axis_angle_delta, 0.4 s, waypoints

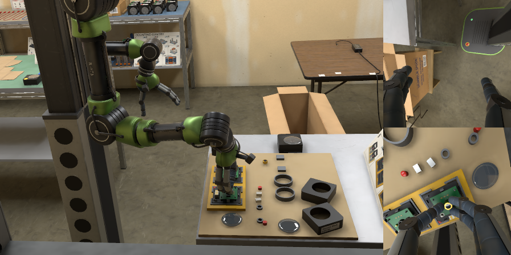R 423 -263 988, 1 -1 -100, -34 -94 1, 8, tips 0 -14 145, 12 11 147, -12 11 146. L 136 220 1031, 34 0 -94, -94 0 -34, 126, tips 0 75 145, 12 -74 147, -12 -74 147. Base. Camera 489 -1396 1762, -13 88 -45, 99 11 -6

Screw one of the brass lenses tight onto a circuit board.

right position: 0.1 0.0 0.1; rotation: 0.17 0.05 0.98 4.0; gripper: 0.0; thumb: 0.0 0.6 -0.3; index: 0.0 -0.6 -0.3; middle: 0.0 -0.5 -0.2
left position: 0.0 0.0 0.0; rotation: -0.11 -0.99 0.03 0.1
base: 0.0 0.0 0.0
